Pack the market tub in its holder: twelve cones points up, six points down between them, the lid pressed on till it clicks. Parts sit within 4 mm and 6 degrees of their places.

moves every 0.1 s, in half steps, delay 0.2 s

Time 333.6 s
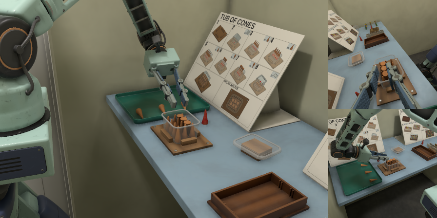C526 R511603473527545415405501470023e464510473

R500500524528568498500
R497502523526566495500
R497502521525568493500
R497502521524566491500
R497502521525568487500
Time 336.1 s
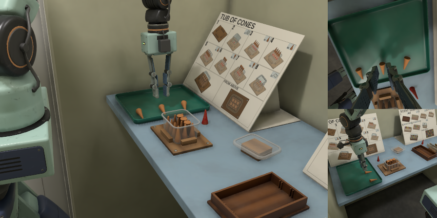C526 R498610506505599488592500539023e446485463

hold
hold
hold
R500510500500500500503
R499522498
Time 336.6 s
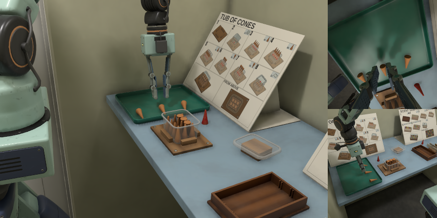C526 R498611507506598483596500529023e444490468

R499532498
R500532500
R500526500
R500518500
hold
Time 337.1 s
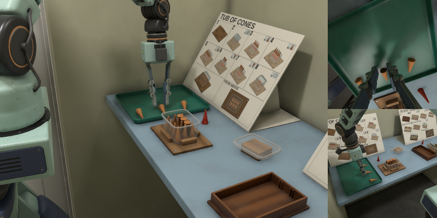C526 R497618507505598483596500529026e445493470

hold
hold
R500500500500500500491
hold
hold
hold
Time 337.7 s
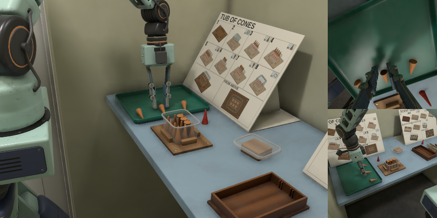C526 R497620507505598483596500529025e445494471

R502498499
R502484499
R501466497505498502500
R502450486521496508500
R508444470536496512500
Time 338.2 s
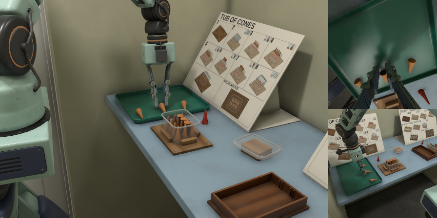C526 R498617507505598483596500529018e445493470

R510444456547494516500
R512448448550492519500
R513452441551492521500
R516458438551492521500
R517464435551492521500
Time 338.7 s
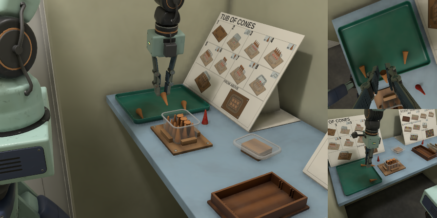C526 R500604497492598521594500534018e455474446

R517468435550492523500e563502416
R517474435550492523500e569518433
R518478434553492524500
R518484434551492525500
R518490434548492524500
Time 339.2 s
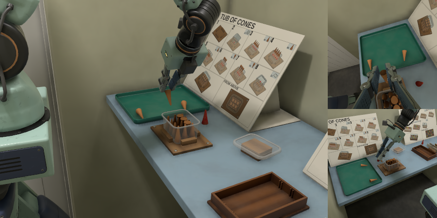C526 R505595479472574561591500541018e472471420

R516496438543494522500
R513502446538494520500
R508510464526496514500
R505514478516498510500
R499510489509498505500
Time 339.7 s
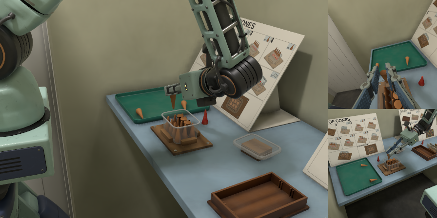C526 R509593463457539581588500547018e494487404

hold
hold
hold
R500510500
R500522500
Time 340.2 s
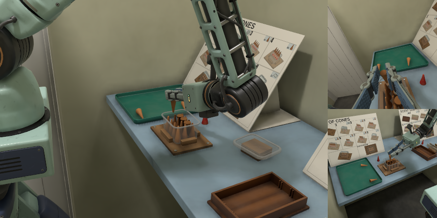C526 R509595461455533583588500548018e499493401

R500536500
R500544500
R502544499498500501500
R502536499
R500526500
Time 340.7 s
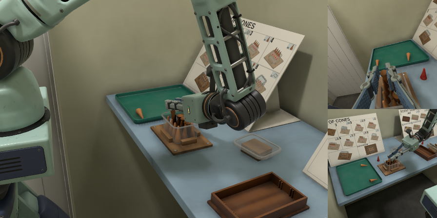C526 R509603461455533583588500548018e503498401

R500516500
R500508500
hold
hold
hold
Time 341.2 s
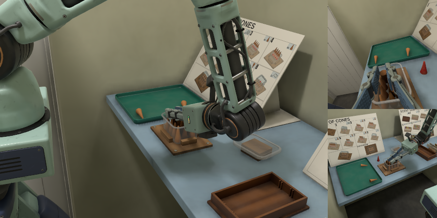C526 R509608461455533583588501548018e506503401

R500500500500500500504
hold
hold
hold
hold
hold
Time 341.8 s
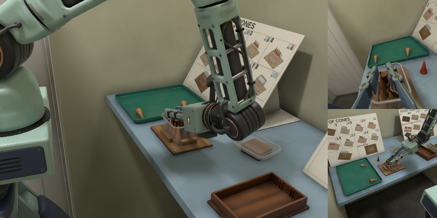C526 R509608461455533583588501548023e506503401

R498490501
R497476503497500497500
R489470514486500493500
R476476529471502485500
R466486542461502478500
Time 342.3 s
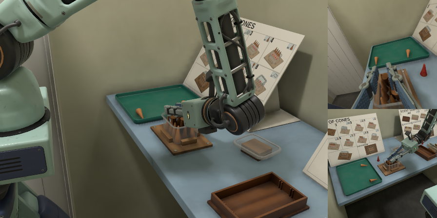C526 R509605461456536582588501547023e504500401

R463494548454502477500
R461502549452502476500
R461504549452504476500
R461506549452504476500
R461508549450502477500
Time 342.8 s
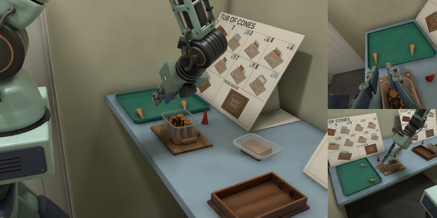C526 R499603474468572562589501545023e482477415

R462510551452502476500
R462510551454504477500e423490566
R462512552452504478500e430504574
R462516552452504478500e433520588
R464520552453504480500e430534598
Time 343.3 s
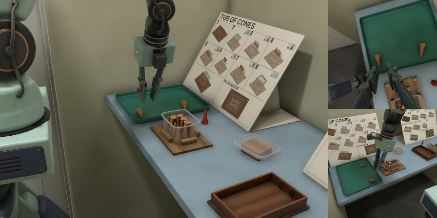C526 R488605487488596524591501542023e458468432

R469520543459504482500
R477518531467504485500
R484518518479502488500
R490516511488500492500
hold
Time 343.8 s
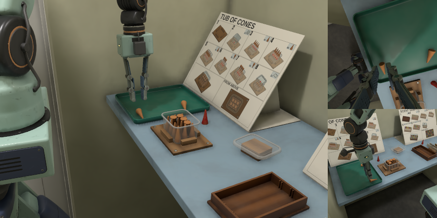C526 R480610498505599487592500539023e441476455

hold
hold
hold
R500512500500500500503
R500524500500502500500
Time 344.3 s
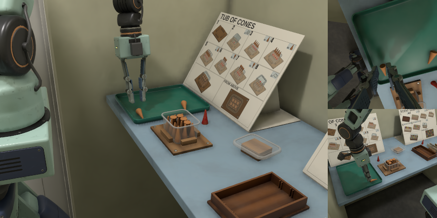C526 R480611499508598484592499539023e438479459

R500532500
R500532500
R500526500
R500516500
R500508500
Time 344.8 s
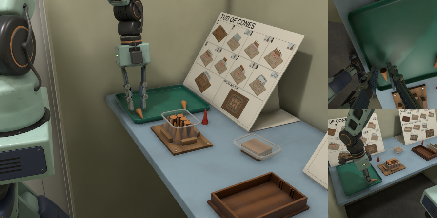C526 R479617499507598484592500539026e439483462

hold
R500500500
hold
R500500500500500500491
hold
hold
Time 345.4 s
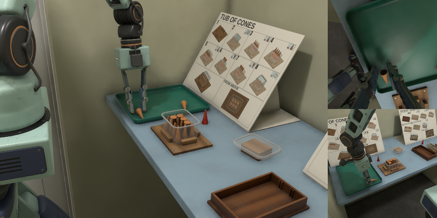C526 R479620499507598484592499539026e440484464

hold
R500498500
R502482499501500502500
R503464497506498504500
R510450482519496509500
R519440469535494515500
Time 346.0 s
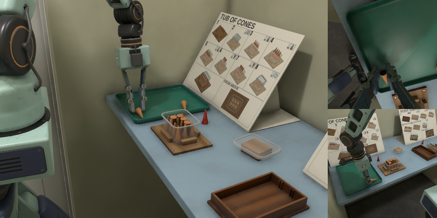C526 R479619499507598484592500539018e440483463

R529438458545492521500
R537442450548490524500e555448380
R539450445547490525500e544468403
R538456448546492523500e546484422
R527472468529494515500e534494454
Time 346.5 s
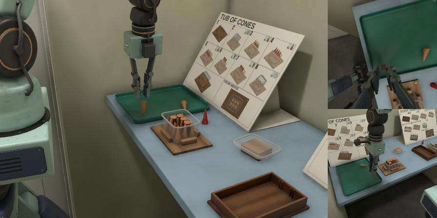C526 R484605492495599511590500544017e451468437

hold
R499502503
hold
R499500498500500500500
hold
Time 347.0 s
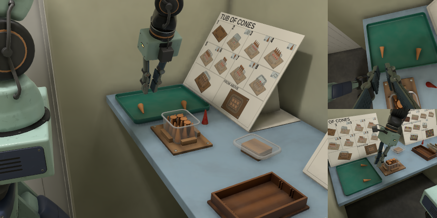C526 R491597484480591536588500548017e457466426

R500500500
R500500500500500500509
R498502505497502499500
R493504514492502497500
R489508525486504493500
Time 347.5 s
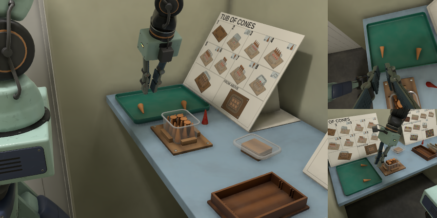C526 R491597483480591536588500548018e457466426

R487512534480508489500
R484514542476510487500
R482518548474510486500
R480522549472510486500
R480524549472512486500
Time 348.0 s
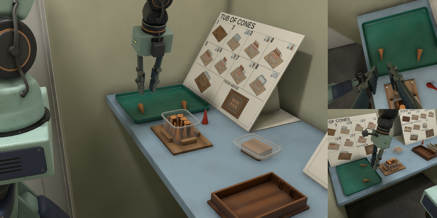C526 R488600491489597523590500543026e451467434

R481524546471512489500
R483526545472510491500
R485526540475510489500
R486524533480508489500
R490520522484506494500
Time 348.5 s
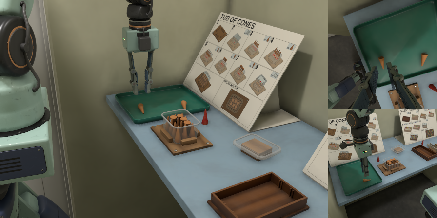C526 R483606503500600496594501535026e441476455

R495520513490504498500
R499514507
R499504503499500498500
R500500500
hold
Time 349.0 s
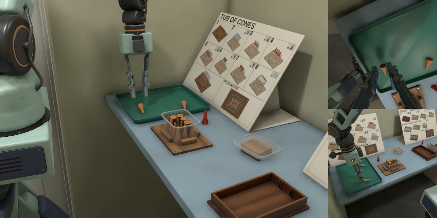C526 R480611509505598483595500530026e436486466

hold
R500508500501502502500
R500518500500504500500
R503528501500504500500
R500532500
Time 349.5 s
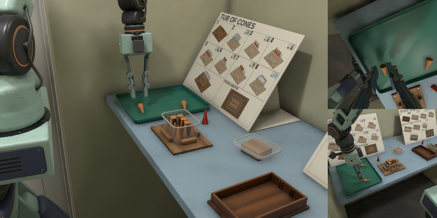C526 R480612509505598483596500529026e436486466

R502530499
R500520500
R500510500
R500504500
hold
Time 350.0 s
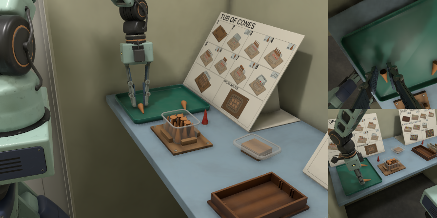C526 R481619509505598483596500528026e437490469

hold
R500500500500500500491
hold
hold
hold
R500498500
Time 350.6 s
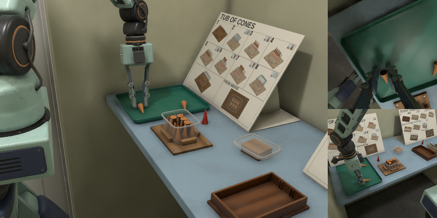C526 R481620509505598483596500528019e437490470

R500486500
R501470497503500501500
R507454486515496504500
R518442468533494509500
R526440451545492517500
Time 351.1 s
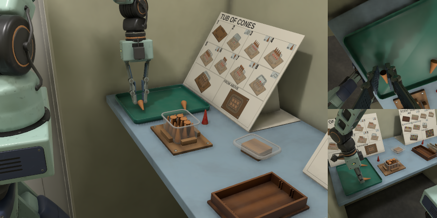C526 R481616509505599485596500528018e437488468

R532444439549490520500
R537450432550488517500e561444380
R538458430548490518500e553466399
R537468432547490520500e560486415
R543472430548488522500
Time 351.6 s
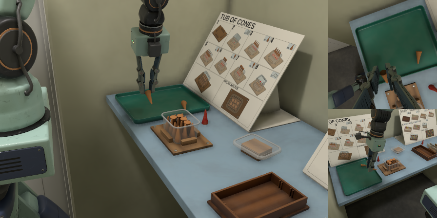C526 R489601494490596527593500536018e451468439

R546474428550488523500
R546478426550488523500
R547482426551488525500
R546488426547488527500
R542496428545488526500
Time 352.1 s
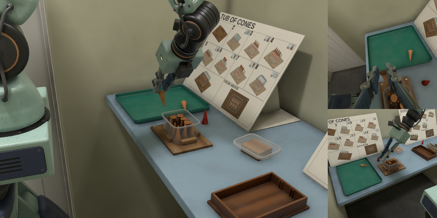C526 R501593474468570563589500545018e471470420

R537502437539490524500
R527508453531492519500
R516516468519494513500
R510514482510496508500
R503508492
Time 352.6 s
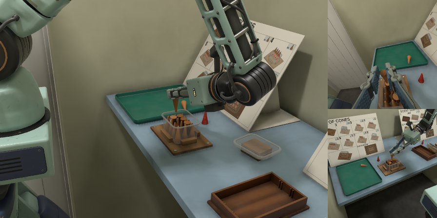C526 R511593458451537579585500552018e497490407

hold
R498500501500500500500
hold
hold
R500510500
R500522500
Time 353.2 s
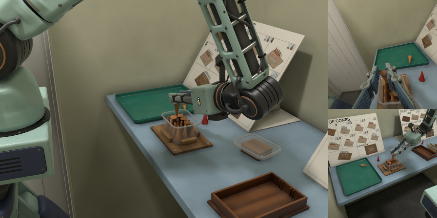C526 R511595456449533580584500554018e501496404

R500536500
R500544500
R500542500
R500536500
R499528498
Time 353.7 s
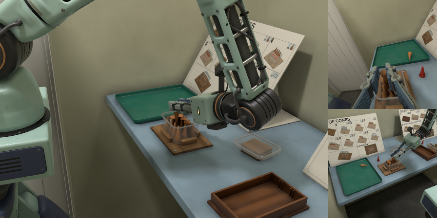C526 R511601456449533580584500554018e504501404

R502518499
R500508500
hold
hold
hold
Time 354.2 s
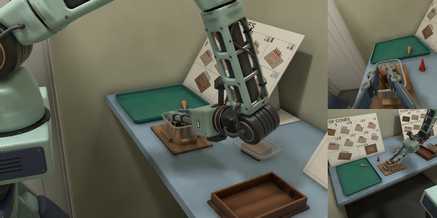C526 R511608456449533580584500554018e507506404

R500500500500500500504
hold
hold
hold
hold
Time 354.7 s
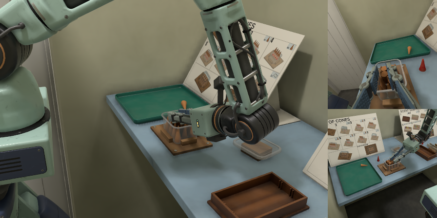C526 R511608456449533580584500554023e507506404

hold
R500492500
R501478502497500499500
R503472516489504494500
R504476538476508487500
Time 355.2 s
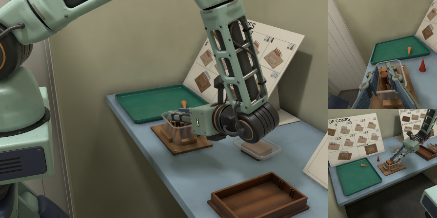C526 R511607456449533580584500554023e507505404

R503486554468512482500
R505492564461514478500
R505498568457516478500
R504502566456516481500
R505504568454516481500
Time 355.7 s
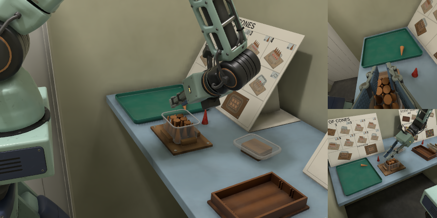C526 R513602469464560571589500545023e493487414

R507506569454516481500
R508506571454516481500
R508508571455516483500e426496589
R506510572454516486500
R505514574454516486500
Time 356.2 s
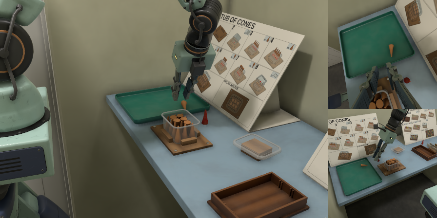C526 R514604488485589543595501531023e472475432

R507516574453516489500
R509518568454516490500
R509518562456514491500
R507518554464512492500
R505518540471510494500
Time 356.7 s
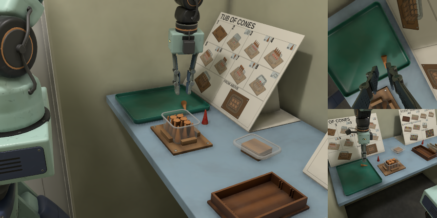C526 R516607507498600502599501517023e456487461

R505520524480508496500
R502516514490504498500
hold
hold
hold
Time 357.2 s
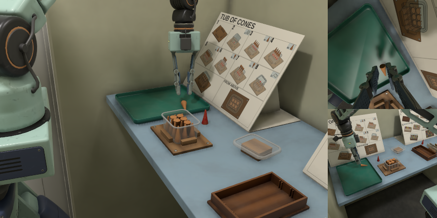C526 R516612515502598482599500510023e454506475

hold
R497510499500500500503
R497522499
R500532500
R502532499
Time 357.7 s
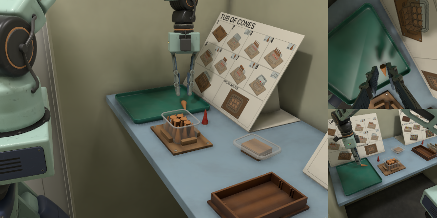C526 R516613515502598482599500510026e454506475

R500526500
R500518500
R500508500
R500502500
hold
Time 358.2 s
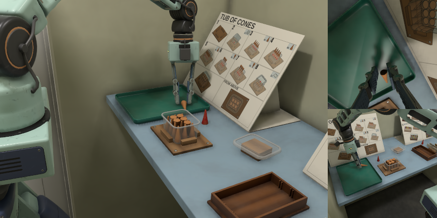C526 R516620515502598482599500510026e455510477

hold
R500500500500500500491
hold
hold
hold
R502492499
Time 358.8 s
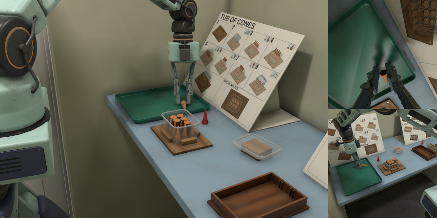C526 R516620515502598482599500510019e455510477

R501476497502500499500
R499458489512496501500
R496446473526490504500
R498440452537486505500
R494440439543482507500
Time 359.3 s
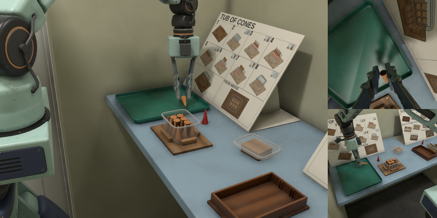C526 R516614514502599488599500513018e454504475

R495446432546482510500
R495452427547482511500
R497458422546480514500
R496464423544480515500e549470401
R497470422545480517500e549488416
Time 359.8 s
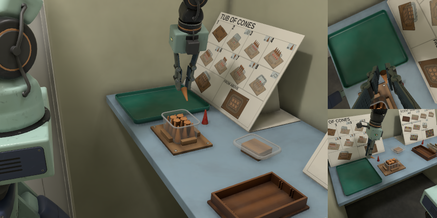C526 R515599496493595530596499528018e460476445

R496472418546480519500
R496476420545480521500
R497480418546480523500
R497488418544480524500
R497496418542480525500
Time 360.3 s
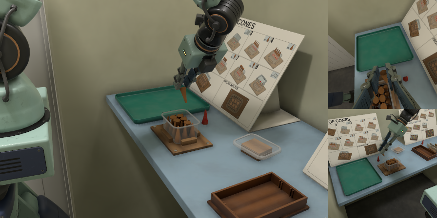C526 R514591474471573562590498544018e474473422

R497506427539482524500
R497514435534484522500
R498520452524486518500
R497524470515490513500
R498520486508496507500
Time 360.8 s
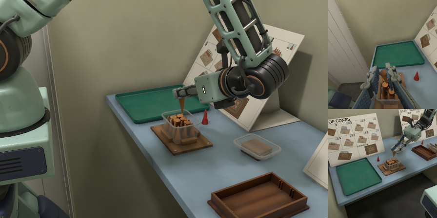C526 R514592454449540576582497557018e496490408

R498510495503498503500
hold
hold
hold
R500510500
R500522500
